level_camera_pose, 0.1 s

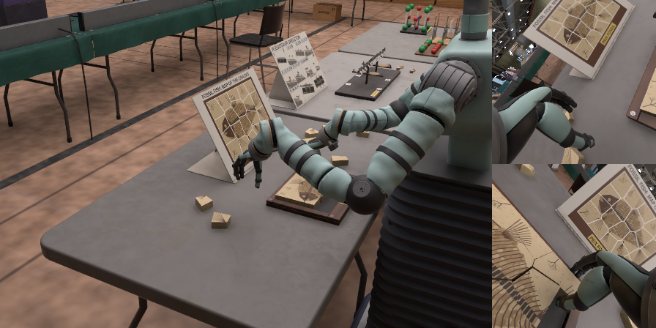R 220 738 1504, 2 100 3, -90 0 45, 46, tips 12 10 105, 18 68 105, 3 68 105. L 21 668 1276, 0 100 0, 67 1 -74, 56, tips 13 -5 105, 18 -73 105, 3 -74 106. Base. Camera 771, 1 44 90, 100 -2 0
R555684626502600503410500545046t500500500i500500500m500500500 L505667569500600500567501426056t500500500i500500500m500500500 B500500500

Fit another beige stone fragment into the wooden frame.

R555683626502600503410500545046 L505667569500600500567500426056
